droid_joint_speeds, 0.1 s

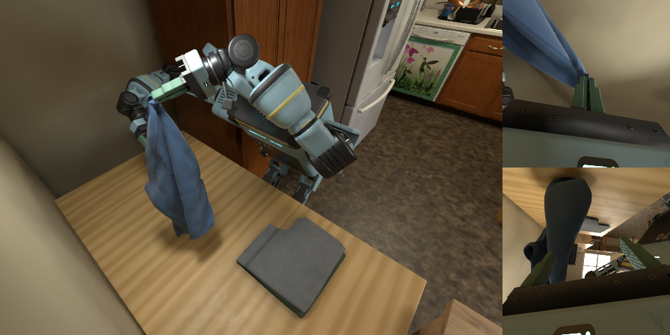R joints -12 114 52 99 161 -71 85, 480 -256 1058, -4 84 -55, -93 -23 -30, 110. L joints 156 19 -62 80 -106 72 -22, 570 4 1380, 80 -51 -31, 50 29 82, 3. Torso joints 319. Base. Camera 818 499 1644, -54 -49 -69, -66 75 -2

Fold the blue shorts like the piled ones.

[-0.24, -0.19, 0.30, 0.22, 0.03, 0.49, 0.52, 0.00, 0.00, 0.00, 0.00, 0.01, 0.00, 0.00, 0.01, 1.00, 0.002, 0.000, 0.000, 0.00]
